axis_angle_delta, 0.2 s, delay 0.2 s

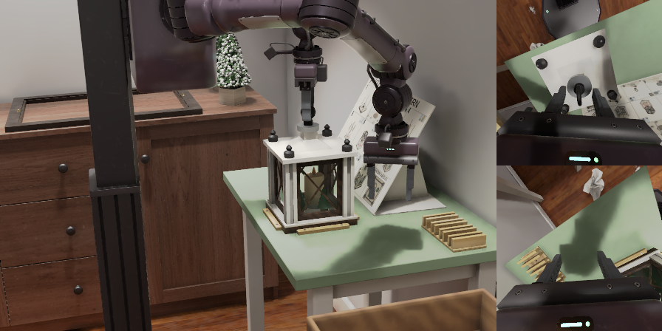R 461 -289 133, 0 0 -100, -89 45 0, 66. L 353 -44 263, 0 0 -100, 40 92 0, 48. Base. Camera -124 -1646 682, 19 93 -31, 98 -21 -4

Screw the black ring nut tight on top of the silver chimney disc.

right position: 0.0 0.0 0.0; rotation: -0.94 -0.32 -0.06 0.1
left position: 0.0 0.0 0.0; rotation: 0.47 -0.26 0.84 0.3; gripper: 0.8
base: 0.0 0.0 0.0
